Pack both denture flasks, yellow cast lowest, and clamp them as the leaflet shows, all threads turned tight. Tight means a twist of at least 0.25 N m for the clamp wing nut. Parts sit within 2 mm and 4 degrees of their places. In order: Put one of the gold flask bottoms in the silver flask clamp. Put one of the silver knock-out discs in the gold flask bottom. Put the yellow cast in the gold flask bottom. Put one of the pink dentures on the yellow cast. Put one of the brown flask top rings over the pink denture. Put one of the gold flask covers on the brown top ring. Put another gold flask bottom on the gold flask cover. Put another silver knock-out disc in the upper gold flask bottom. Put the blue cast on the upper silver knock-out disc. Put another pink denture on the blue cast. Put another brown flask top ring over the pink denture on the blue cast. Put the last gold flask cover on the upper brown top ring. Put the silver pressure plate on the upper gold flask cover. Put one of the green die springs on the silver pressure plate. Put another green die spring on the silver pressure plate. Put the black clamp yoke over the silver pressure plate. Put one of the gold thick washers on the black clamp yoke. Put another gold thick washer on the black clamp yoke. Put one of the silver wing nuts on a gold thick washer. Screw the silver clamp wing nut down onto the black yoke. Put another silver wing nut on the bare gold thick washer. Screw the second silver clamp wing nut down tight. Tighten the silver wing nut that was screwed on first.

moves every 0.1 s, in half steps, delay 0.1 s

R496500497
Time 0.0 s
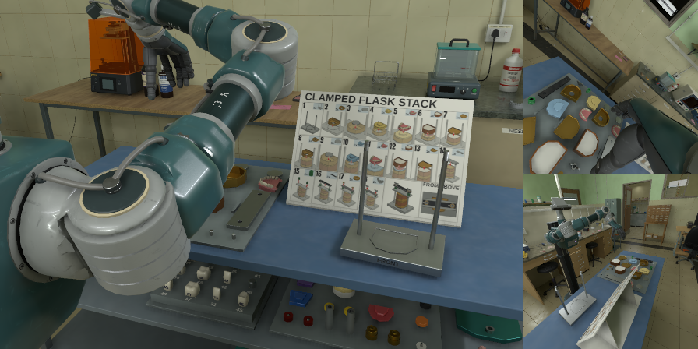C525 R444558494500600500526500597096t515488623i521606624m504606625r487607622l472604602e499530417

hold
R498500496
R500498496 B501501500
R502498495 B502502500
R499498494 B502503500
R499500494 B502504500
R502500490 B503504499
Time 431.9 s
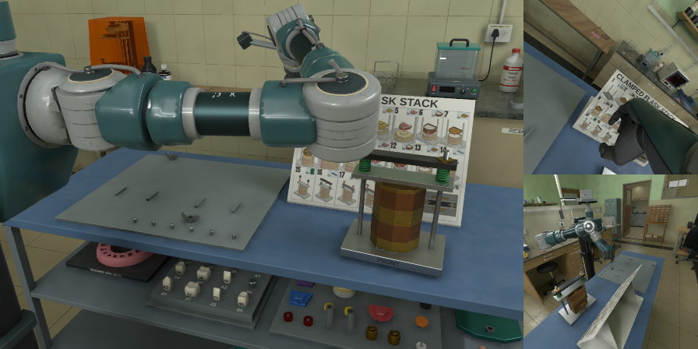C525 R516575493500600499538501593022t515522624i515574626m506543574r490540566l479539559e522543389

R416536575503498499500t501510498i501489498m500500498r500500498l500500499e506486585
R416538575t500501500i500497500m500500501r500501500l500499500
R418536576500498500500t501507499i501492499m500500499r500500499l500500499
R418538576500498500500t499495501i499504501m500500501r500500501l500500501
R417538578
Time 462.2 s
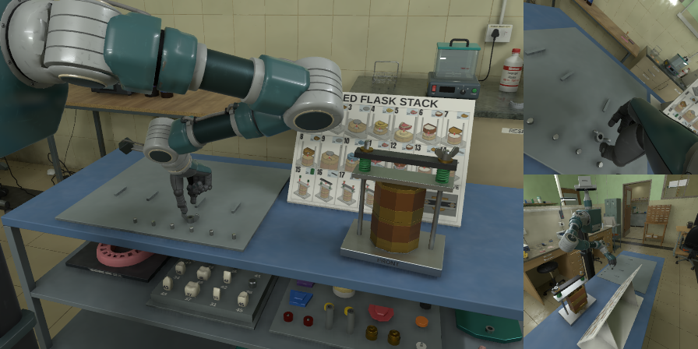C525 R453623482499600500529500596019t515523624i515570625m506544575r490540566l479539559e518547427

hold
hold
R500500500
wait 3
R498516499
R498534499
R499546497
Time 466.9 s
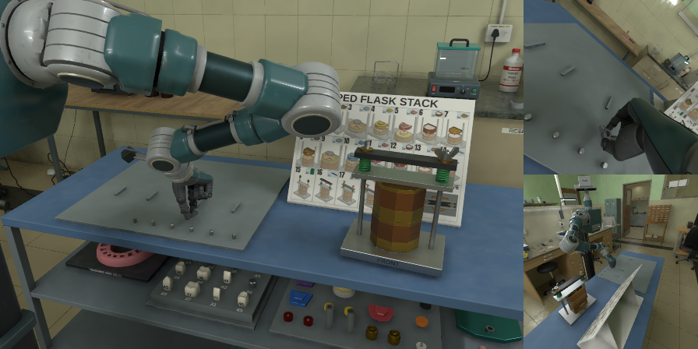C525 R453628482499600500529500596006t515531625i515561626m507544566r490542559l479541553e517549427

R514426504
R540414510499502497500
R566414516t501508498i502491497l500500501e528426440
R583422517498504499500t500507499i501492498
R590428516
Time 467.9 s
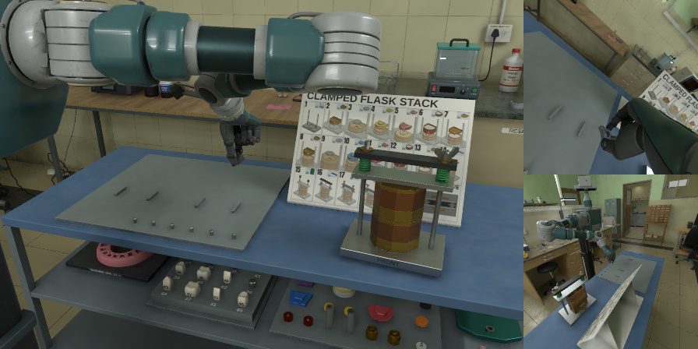C525 R485595486500600500533500595007t515531625i515560626m507544566r490542559l478541554e524526397

R594436483500504500500
R594436478
R592438473500504500500
R592438468
R591442461
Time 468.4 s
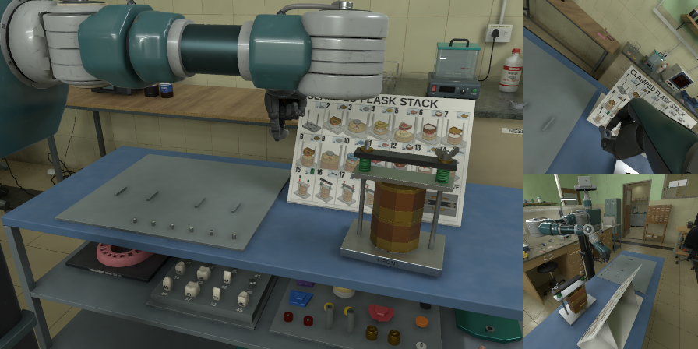C525 R509579482500600500535500594007t515531625i515560626m507544566r490542559l478541554e520523379

R592446455500502500500
R593456449500504500500
R594470442500504500500
R593484435500504500500
R590492432t501509497i501491497
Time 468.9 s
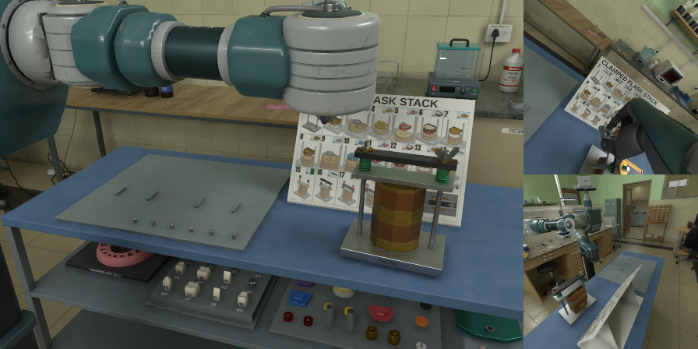C525 R533567471500600500538500593007t515531625i515560626m507544566r490542559l478541554e514522366

R575508440501502498500t502510497i502490497r499500499l500500499
R550526460501502498500t502511497i502489497m500500499r499501498l500501498
R523530480501502498500t501512497i502488496m500500498
R505518494t500508498i501491498r500501498
R498504499t500507498i501493498r501500500
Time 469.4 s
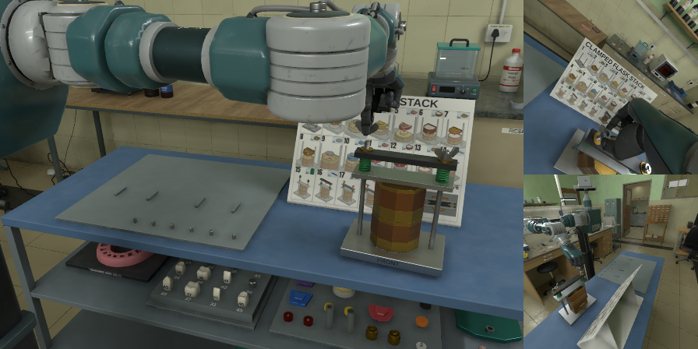C525 R550570458500600501540499592006t516531625i516560626m507544565r490542558l478541552e510521359

Rm500500501r500500501l501499501
Rr500499502
R498500499m499500502
R498506499
R498514499
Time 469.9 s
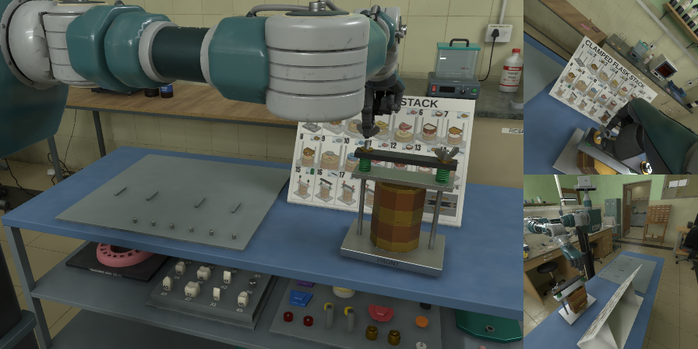C525 R550571458500600501540499592006t516531625i516560626m507544566r490542559l479541553e510521359

R496516500
R496514500
R496508500
hold
hold
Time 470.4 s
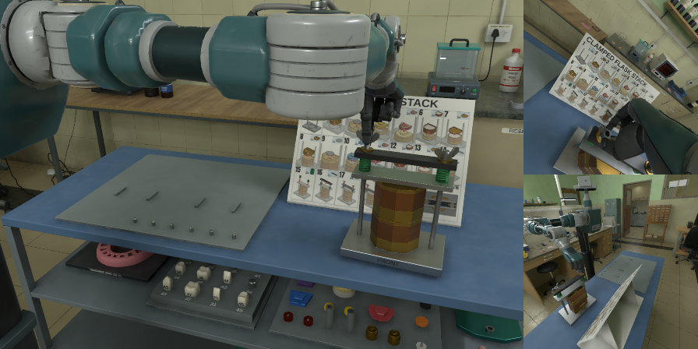C525 R550574458500600501540499592006t516531625i516560626m506544566r490541559l479541553e510521359

hold
R498502499
R498504499
R497506501
R496506500
hold
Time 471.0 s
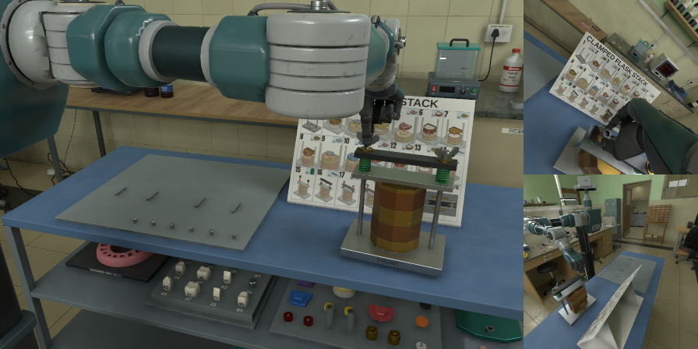C525 R550575458500600501540499592006t516531625i516561626m506544566r490541559l479541553e510521359

hold
R498498499i501491497l500500501
Rt499507498i501492497
hold
Rt500504499i501496499
Rt500501500i500500501l500500499
Rt500499500i500501500
Rt500498500i500502500
Rt500498500
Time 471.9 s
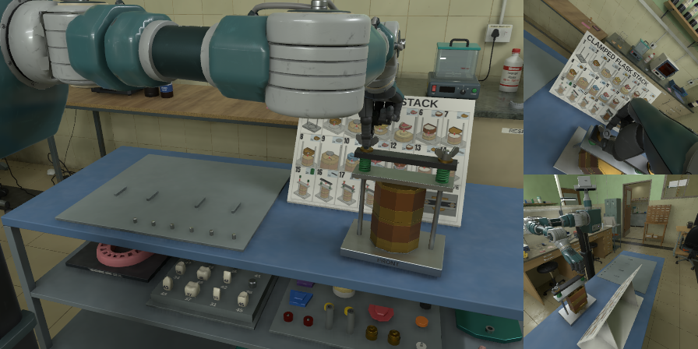C525 R550576458500600501540499592008t516530625i516562626m506545566r490541559l478541553e510521359

Rt500497500i499503500
Rt500493500i499509500m500500502r500500502l501499502
Rt500488499i499513499m500501503l501499504
Rt500491499m500501504
Rm500500502r500500502l500500503
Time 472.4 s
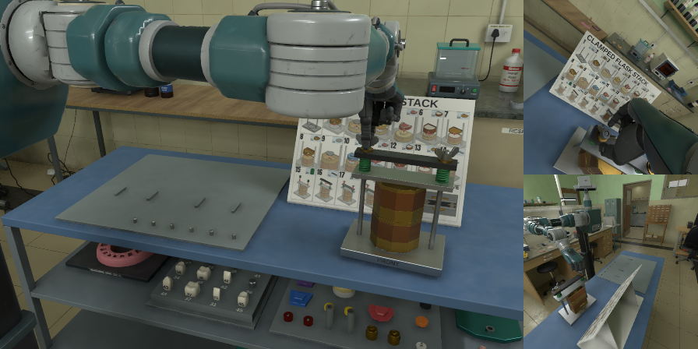C525 R550576458500600501540499592023t515521624i515572626m506545569r490541561l479539556e510521359

Rt500499500m500500502r500500502l500500502
Rm500500502
Rm500499504r500500502l500500502
Ri500499500m500500502r500500502
Rm500499501
R496494500m500499501r500499501
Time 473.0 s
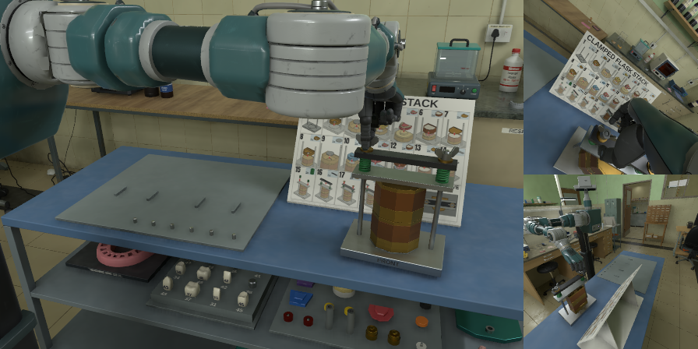C525 R550576458500600501540499592027t515518624i515576625m506544573r490541564l478539559e510521359

R496492498m500499501r500499501
R495490496
R493494492
R491496491
R492498489
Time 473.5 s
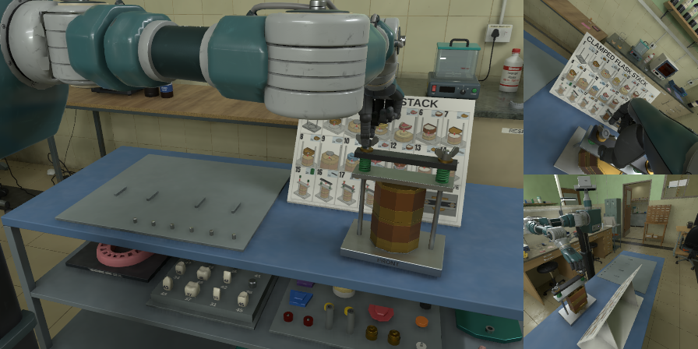C525 R550575458500600501540499592026t515518624i515575625m506543574r490540565l478539559e510521359

R493498492
R501500489
R513500482
R518500471
R509500462
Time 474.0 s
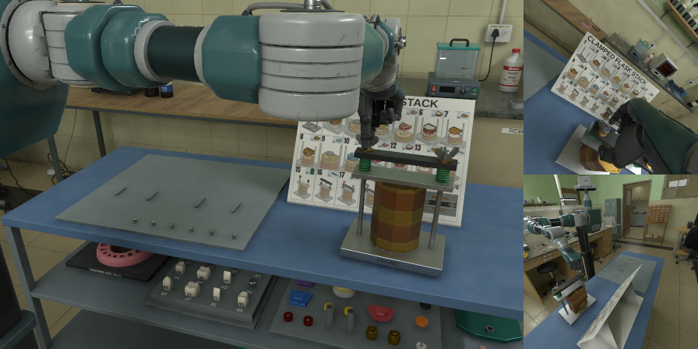C525 R550575455500600501540499592026t515518624i515575625m506543574r490540566l478539559e508521357

R491500463
R472498469
R461500479e481506475
R454500494i501496500
R458500513i501495500
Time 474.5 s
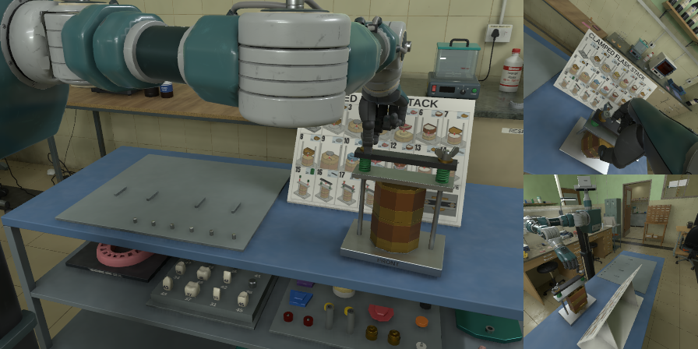C525 R548575447501600501540499592028t515518624i514579625m506543574r490540566l478539559e504520350

R466498530i502494500
R480498543i502494500
R496498547i502495500
R514500542
R532502531500500500500i500503500
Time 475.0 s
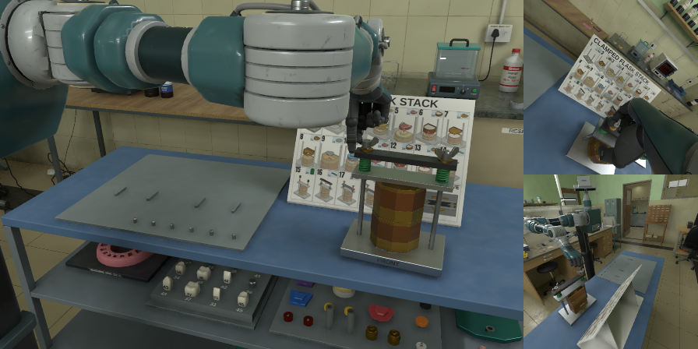C525 R543575453500600501540499592023t515518624i516570625m506543574r490540566l478539559e506520353

R541502513i500506500
R541500493i499508500
R532500475i499508501
R518500462i498506501
R501500456
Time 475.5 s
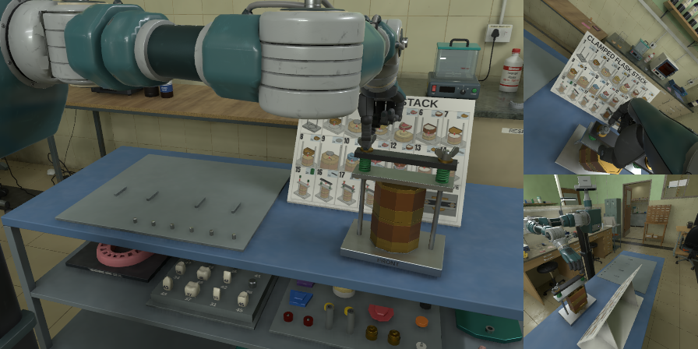C525 R551575455500600501540499592026t515518624i516575625m506543574r490540566l478539559e509520357

R482498458
R467498471e478504472
R458498487i500495499
R456500504i500493499
R459500521i501492499
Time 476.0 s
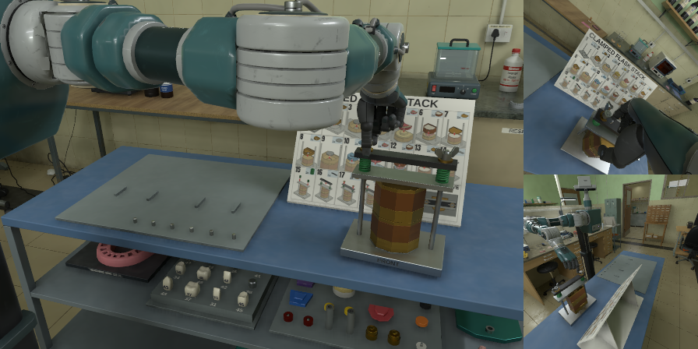C525 R547575447501600501540499591029t515518624i514582626m506543574r490540566l478539559e503521350

R470498536i502493500
R485498546i502493500
R503500546
R521502539
R535502523i500504501
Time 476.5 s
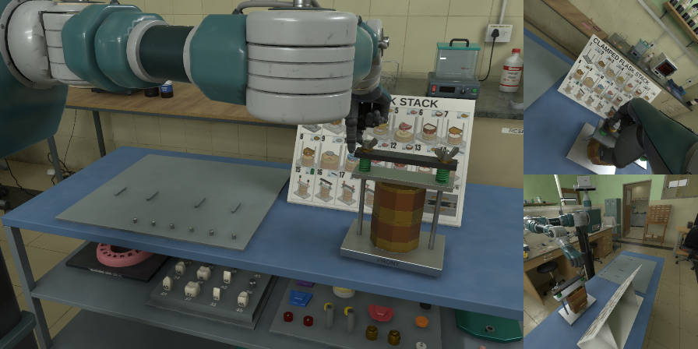C525 R543575454500600501541499591023t515518624i515569624m506543574r490540566l478539559e506520354

R542502504i500506501
R538500485i500507501
R529500467i499507501
R512498457i499505500e484508477
R493500455i498502500
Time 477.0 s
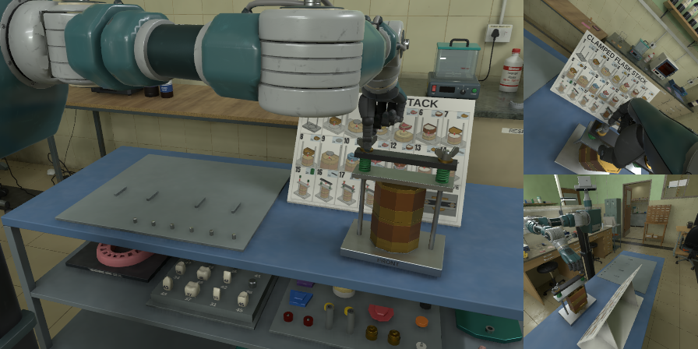C525 R551576454500600501540499592026t515518624i516576626m506543574r490540566l478539559e508520357

R475498464
R462500478i499496500
R456500495i500494499
R456500513i501492499
R464498529i502491499
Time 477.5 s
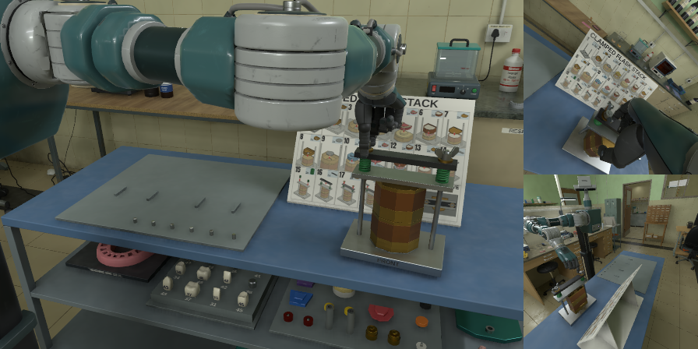C525 R547576447501600501541499591029t515518624i513581626m506543574r490540566l478539559e503520350

R476498542i502493500
R493498548i502495500
R510500544
R529502532i501502501
R540502514i500505501
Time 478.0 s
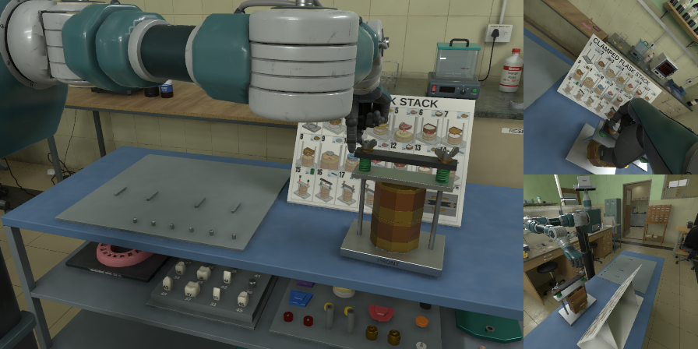C525 R543575455500600501541499591023t515518624i516568624m506543574r490540566l478539560e507520355

R540502495i500507501
R533500476i499507501
R520500463i498506501
R503500457i498503500e478506467
R484500459
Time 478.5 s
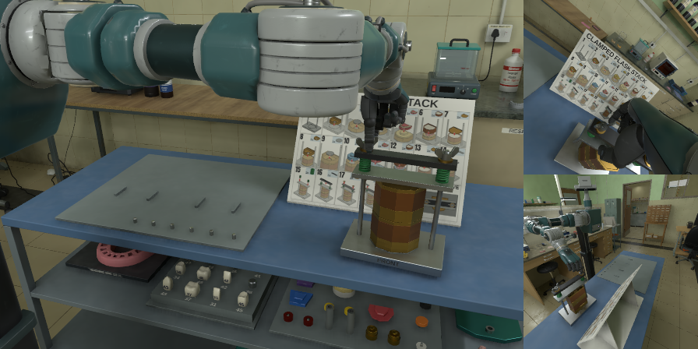C525 R552576453500600501540499592027t515518624i516577626m506543574r490540566l478539559e508520356

R468498469
R459498485i500495500
R455498501i500493500
R459500521i501492499
R468500536i502492499
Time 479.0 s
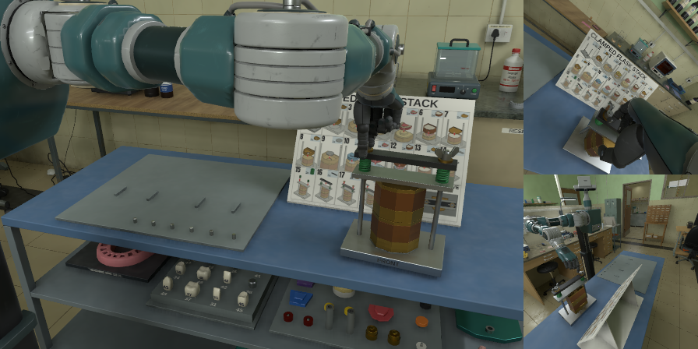C525 R546576447501600501541499591029t515518624i513580626m506543574r490540566l478539559e503520350

R483500545i502492499
R500500547
R519500540
R535502523i501504501
R540502504i500507502
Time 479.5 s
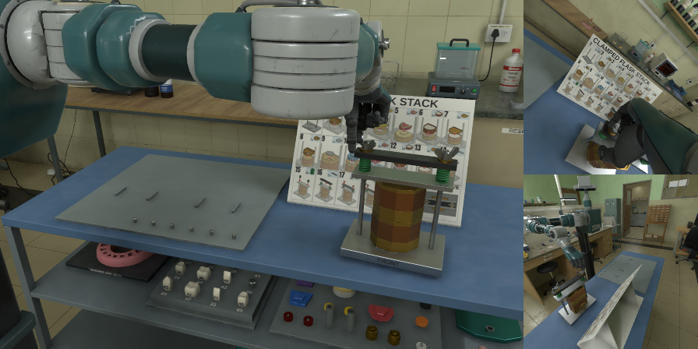C525 R544576455500600501540499591022t515518624i516567624m506543574r490540566l478539560e508520356

R536502484i500508502
R524500478i499508501
Ri499506500
R503498495i498502500
hold
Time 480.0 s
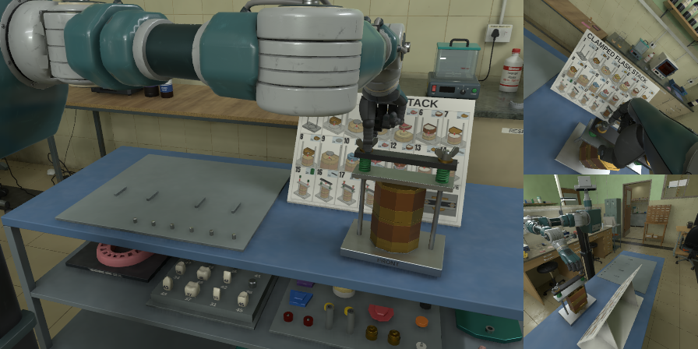C525 R551576454500600501540499592027t515518624i516578626m506543574r490540566l478539560e508520356

Ri498498500
Rt500503500i499500499
R496496505t500505500i500500499
R494492508
R492484512t499504500
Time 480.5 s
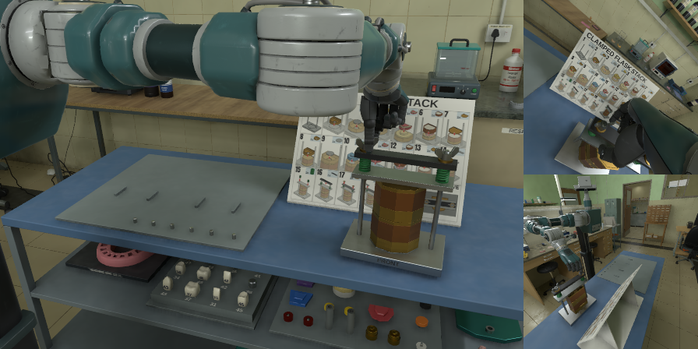C525 R551576454500600501540499592026t515520624i515579625m506543574r490540566l478539559e508520357

R492474512t499503500e506508507
R492462512t500503500
R492458512t500503500
R494470513t500501500i500496500
R494484513t501505499i501492500m500500498r500500498l501500498
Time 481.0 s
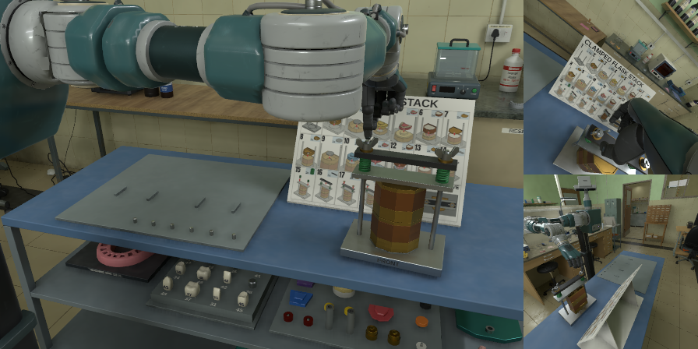C525 R550569456500600501540499592021t515526624i515579625m506543574r490540566l478539559e509521358

Rt500501500i500496500m500500501r500500501l501500500
Ri500493500m500500501r500500501
R498498499
hold
Ri500496500
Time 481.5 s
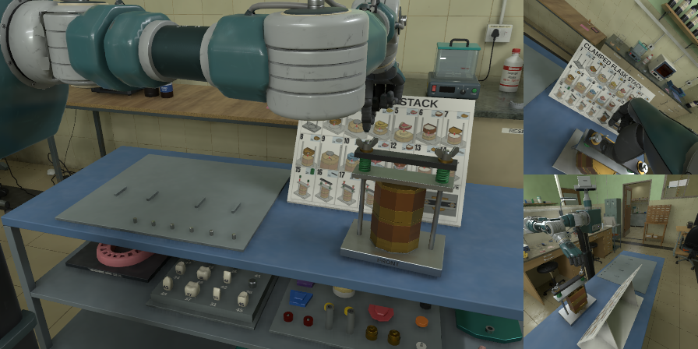C525 R550568458500600501540499592015t515527624i515571625m506543574r490540566l479539559e510521359

Rt500502500m500500499
R496500500500488500500t500499500i499500500m500501500
R496500500500472500500t500501500i500499500m500501500
R497500501502462501500t500505499i500495499m500500499r500500499l500500499
R497500501502460501500t500499500i500499500m500499500r500499500l500499500
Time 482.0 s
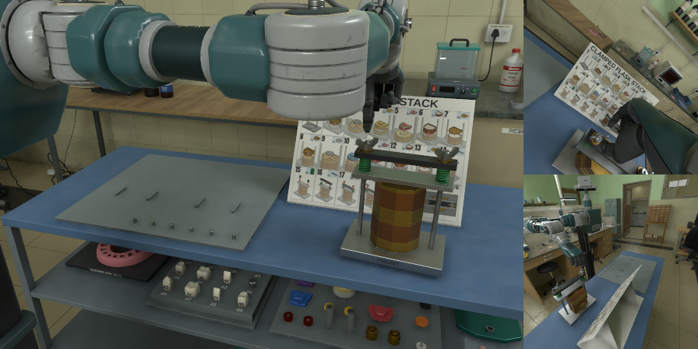C525 R550568458500600501529499596013t515528624i515568625m506544574r490540566l479539559e510521359

R497500501500460500500i500499500r500499500
R496502498500458500500t500497501m500500501r500500501l500500501
R496502498500458500500
R496500500500458500500
R497500501500460500500
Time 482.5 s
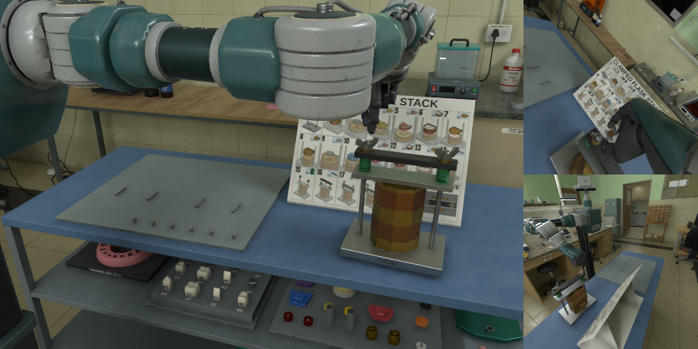C525 R550568458500600501494499600013t515527625i515566625m506543574r490540566l479539560e513522363

R497500501500460500500
R496502498500458500500
R496500498500458500500
R496500498500460500500
R497500501500460500500
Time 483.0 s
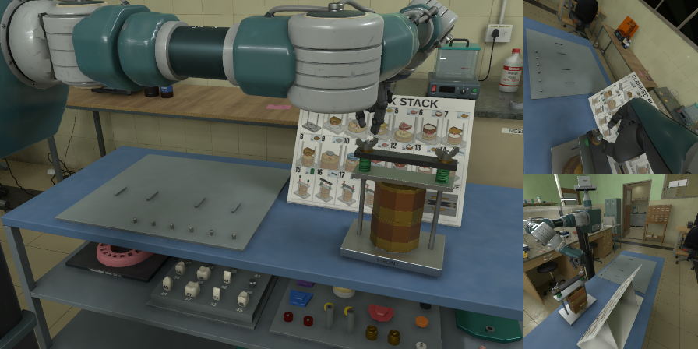C525 R550569458500600501459499591013t515527625i515566625m506543574r490540567l479539560e516522370

R496500498500458500500
R496502498500458500500
R496500498500460500500
R496500498500460500500
R496500498500460500500
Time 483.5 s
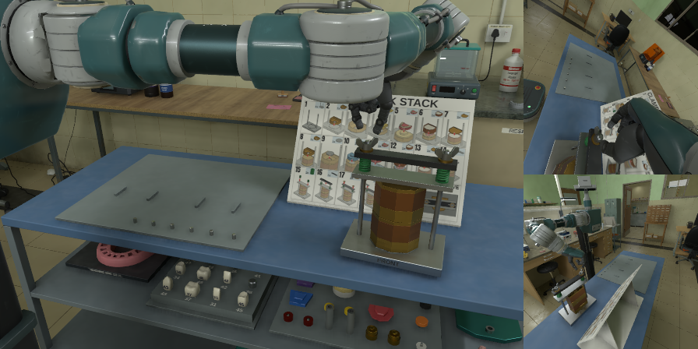C525 R550569458499600501430499571013t515527625i515566625m506543574r490540567l479539560e520522378

R496502500498458499500
R496500500498458499500
R496500498500460500500
R497500496500460500500
R496500498501460498500
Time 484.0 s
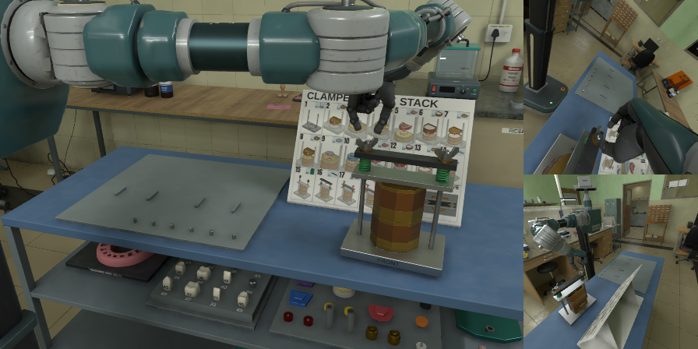C525 R550570458499600501409499542013t515527625i515566625m506543574r490540567l479539560e522522388

R496500500500460500500
R496500498500460500500
R496502498498458499500
R496500498498458499500
R496500498500460500500
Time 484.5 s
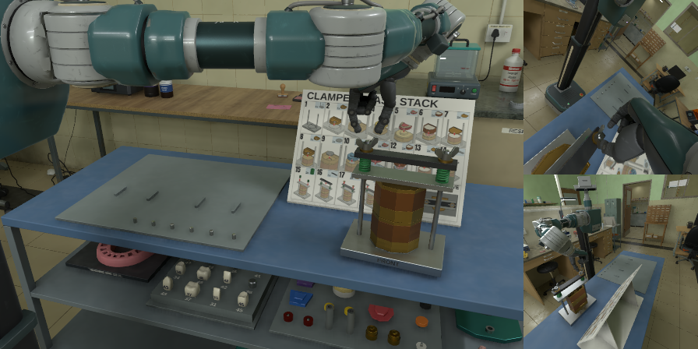C525 R550571458500600501400500507013t515527625i515566625m506543574r490540567l479539560e524522397

R496500498500460500500
R496502498500460500500
R496500500499460497500
R496498500501460498500e498460532
R496498498501458498500e497454530
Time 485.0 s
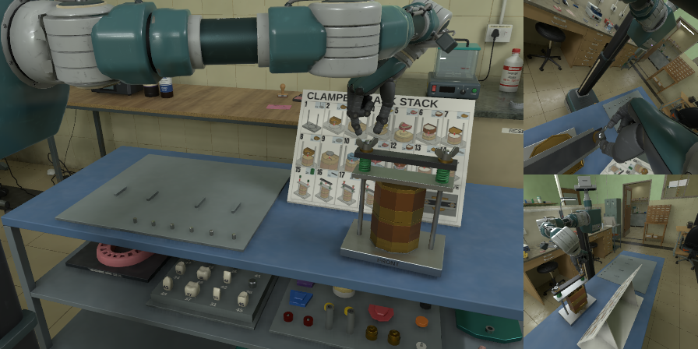C525 R550571458500600501404500473013t515527625i515566625m506543574r490540567l479539560e524521405

R497498496500460500500e498462532
R497500496498460499500e497474530
R497500496498460499500e497478525
R496502498500458500500
R496506498500464500500e497490516
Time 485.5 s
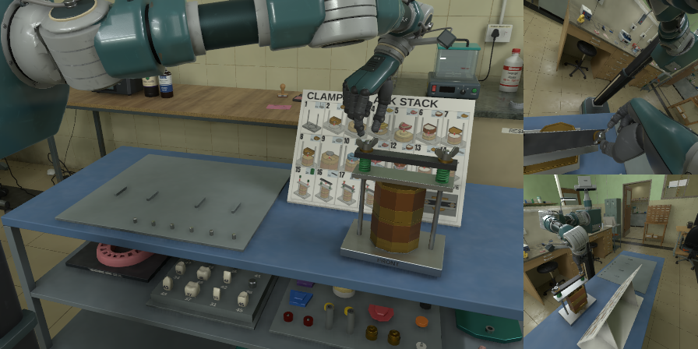C525 R550572458500600500420500441013t515527625i515566625m506543574r490540567l479539560e523512410

R496514498500470500500
R496520498500480500500
R496526498
R496520498
hold
